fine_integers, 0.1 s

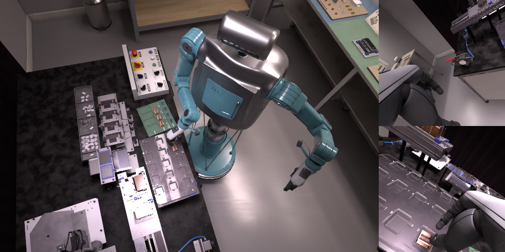R 355 -104 341, 12 16 -98, 81 -59 0, 3, tips 15 33 124, 16 60 125, 7 44 74. L 265 465 555, 0 0 -100, -100 -1 0, 39, tips 15 -10 124, 15 -84 125, 6 -44 74. Base. Camera 783 209 1634, -39 -22 -89, -58 81 6
35460,-10399,34075,-27080,-13776,-2776,349,1481,3337,12427,1557,6020,12520,663,4353,7364,26516,46486,55534,-22291,22113,-64,3905,1508,-984,12411,1480,-8398,12527,609,-4379,7411,0,0,0

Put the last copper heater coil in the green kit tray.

35978,-9454,32375,-26810,-14233,-2749,344,1478,3349,12426,1570,5970,12532,660,4356,7378,26467,46478,55520,-22293,22126,-39,3922,1443,-928,12413,1492,-8342,12528,611,-4380,7422,-8,-1,0
